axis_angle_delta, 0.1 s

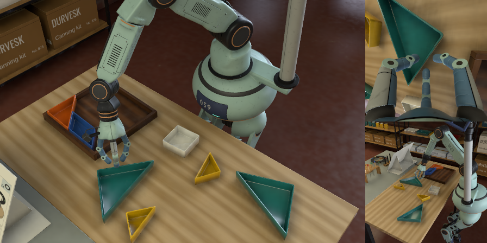R 497 -61 58, 23 31 -92, -55 -74 -38, 34, tips 0 -25 146, 21 12 147, -21 13 146. Base. Camera 1063 696 1130, -55 -46 -70, -64 77 1

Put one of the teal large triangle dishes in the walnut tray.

position: 0.1 0.0 -2.2; rotation: 0.01 -0.60 -0.80 0.1; gripper: 2.6; thumb: 0.0 0.4 0.0; index: -0.4 -0.3 0.0; middle: 0.4 -0.2 0.0
base: 0.0 0.0 0.0
